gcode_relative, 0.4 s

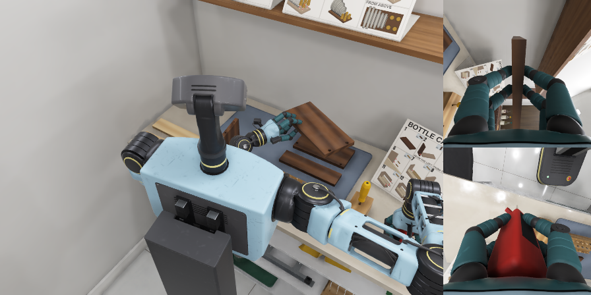R 282 -474 254, 0 1 -100, -8 100 1, 16, tips 19 -16 129, 19 16 130, -19 18 130, -19 -19 130. L 541 -60 372, 78 -62 2, -1 2 100, 8, tips 19 13 130, 19 -12 130, -19 -12 130, -19 12 130. Base. Camera -467 -335 1291, 61 36 -71, 43 -90 -8

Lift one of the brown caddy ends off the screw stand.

T1 G91 G1 X-0.4 Y-0.1 Z0.0 A0.0 B0.0 C0.0 S1.1
T2 G91 G1 X-0.4 Y-0.1 Z0.1 A0.0 B0.0 C0.0 S0.0
M100 (base) 16.0 52.0 13.2
